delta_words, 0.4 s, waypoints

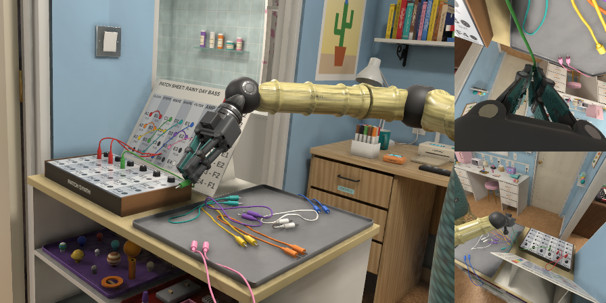R -60 269 948, -46 66 -59, 79 0 -62, 6. Base. Camera 1217, 2 23 97, 100 -8 0

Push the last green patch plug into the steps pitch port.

R left 71 up 67 away 42 tipaway 21 ccw 14 tipright 12 close 6 B500500500
